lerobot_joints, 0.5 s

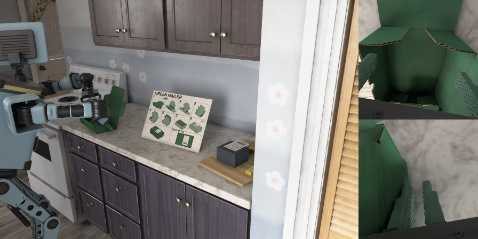R joints 111 31 -105 113 -135 70 -86, 539 -91 30, 59 8 -80, 4 -100 -8, 14. L joints 99 35 -66 91 -90 93 -46, 536 143 112, -2 -28 -96, 98 -17 3, 108. Torso joints 445. Base. Camera -259 -1856 765, 57 74 -35, 78 -62 -3
{"right_j1.pos": 111.2, "right_j2.pos": 31.2, "right_j3.pos": -104.9, "right_j4.pos": 113.3, "right_j5.pos": -134.7, "right_j6.pos": 70.0, "right_j7.pos": -86.4, "right_grip.pos": 13, "left_j1.pos": 98.9, "left_j2.pos": 34.8, "left_j3.pos": -66.3, "left_j4.pos": 91.1, "left_j5.pos": -90.2, "left_j6.pos": 93.4, "left_j7.pos": -46.0, "left_grip.pos": 98, "t1.pos": 445.1, "forward.pos": 0.0, "left.pos": 0.0, "turn_left.pos": 0.0}

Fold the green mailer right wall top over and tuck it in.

{"right_j1.pos": 110.9, "right_j2.pos": 30.8, "right_j3.pos": -105.7, "right_j4.pos": 113.1, "right_j5.pos": -135.8, "right_j6.pos": 70.8, "right_j7.pos": -86.1, "right_grip.pos": 13, "left_j1.pos": 99.7, "left_j2.pos": 34.9, "left_j3.pos": -67.4, "left_j4.pos": 89.0, "left_j5.pos": -89.9, "left_j6.pos": 96.6, "left_j7.pos": -36.6, "left_grip.pos": 98, "t1.pos": 444.9, "forward.pos": 0.0, "left.pos": -0.1, "turn_left.pos": 0.0}
